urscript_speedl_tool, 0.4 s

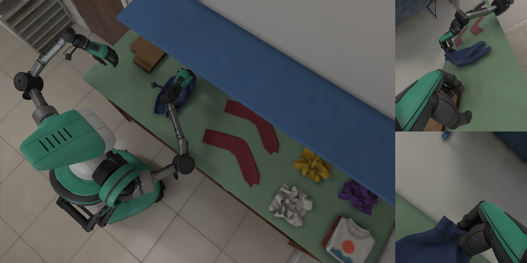R -60 1104 626, 29 82 50, 41 -58 71, 0, tips 14 35 122, 21 49 125, 3 47 125, -12 47 122, -27 49 110. L -471 1071 674, 16 99 -4, -96 17 22, 43, tips 15 -18 124, 21 -76 126, 4 -76 125, -13 -76 121, -27 -78 109. Base. Camera 1219, 0 96 27, 100 0 0

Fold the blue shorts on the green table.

speedl(in_tool([-0.010, 0.027, 0.101, 0.09, -0.09, 0.12]), a=5) # right
rq_move(255) # right
set_thumb([0.000, 0.000, 0.000]) # right
set_index([0.000, 0.000, 0.000]) # right
set_middle([0.000, 0.000, 0.000]) # right
set_ring([0.000, 0.000, 0.000]) # right
set_little([0.000, 0.000, 0.000]) # right
speedl(in_tool([0.000, 0.000, 0.000, 0.00, 0.00, 0.00]), a=5) # left
rq_move(140) # left
set_thumb([0.000, 0.000, 0.000]) # left
set_index([0.000, 0.000, 0.000]) # left
set_middle([0.000, 0.000, 0.000]) # left
set_ring([0.000, 0.000, 0.000]) # left
set_little([0.000, 0.000, 0.000]) # left
set_base([0.000, 0.000, 0.000])
